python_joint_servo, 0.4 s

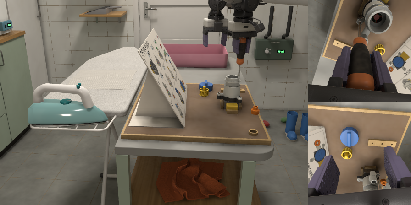R joints 60 41 -77 85 -112 81 75, 560 -260 218, 0 0 -100, -52 -85 0, 70. L joints 82 -14 -115 85 84 -67 -109, 363 -179 236, 0 0 -100, 50 87 0, 29. Torso joints 602. Base. Camera -378 854 523, 72 -59 -38, -64 -77 -1
right.servo_j([1.044, 0.713, -1.340, 1.477, -1.953, 1.410, 1.301])
right.gripper.move(0.070)
left.servo_j([1.437, -0.236, -1.998, 1.484, 1.471, -1.168, -1.899])
left.gripper.move(0.029)
torso.move(0.602)
base.move(0.000, 0.000, 0.000)

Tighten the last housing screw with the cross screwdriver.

right.servo_j([1.044, 0.713, -1.340, 1.478, -1.952, 1.411, 1.301])
left.servo_j([1.420, -0.225, -1.976, 1.490, 1.444, -1.197, -0.971])
left.gripper.move(0.000)
torso.move(0.601)
